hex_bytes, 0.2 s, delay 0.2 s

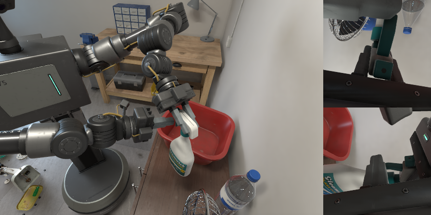R 32 385 337, 91 21 36, 20 -98 8, 0. L 85 342 279, 46 50 -74, 85 0 53, 24. Camera 767, 1 69 72, 100 -1 0

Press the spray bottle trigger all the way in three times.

754807815800800800FFB800800800800800800FFF
